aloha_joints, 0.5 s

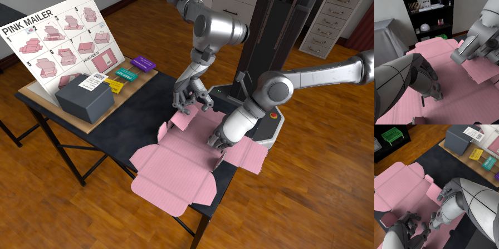R joints 35 13 -47 90 18 -93 135, 641 -22 812, 16 55 -82, 32 -81 -49, 22, tips 15 25 122, 17 78 124, 6 47 80, -11 44 71. L joints 38 31 -69 84 20 -40 86, 646 44 741, -6 -42 -90, -100 1 7, 2, tips 18 -35 118, 20 -61 119, 7 -47 79, -11 -44 70. Torso joints 780. Base. Camera 1060 160 1308, -57 -28 -78, -52 85 7
[0.659, 0.536, -1.204, 1.471, 0.344, -0.701, 1.496, 0.02, 0.018, -0.035, 0.118, 0.020, -0.061, 0.119, 0.007, -0.047, 0.079, -0.011, -0.044, 0.070, 0.604, 0.233, -0.821, 1.564, 0.316, -1.615, 2.350, 0.21, 0.015, 0.025, 0.122, 0.017, 0.078, 0.124, 0.006, 0.047, 0.080, -0.011, 0.044, 0.071, 0.780, 0.000, 0.000, 0.000]

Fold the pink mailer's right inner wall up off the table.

[0.646, 0.519, -1.209, 1.431, 0.336, -0.678, 1.494, 0.10, 0.017, -0.031, 0.122, 0.018, -0.070, 0.123, 0.007, -0.047, 0.078, -0.011, -0.044, 0.070, 0.598, 0.235, -0.811, 1.549, 0.334, -1.592, 2.341, 0.24, 0.016, 0.025, 0.123, 0.016, 0.083, 0.125, 0.006, 0.047, 0.080, -0.011, 0.044, 0.071, 0.779, 0.000, 0.000, 0.000]
